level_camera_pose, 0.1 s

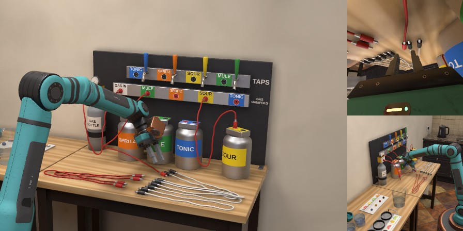R -48 647 1820, 44 82 -37, 65 0 76, 30. Camera 1493, 1 24 97, 100 -3 0
R488662705544582463565500576030

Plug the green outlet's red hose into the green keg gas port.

R488664705544582463564500576030
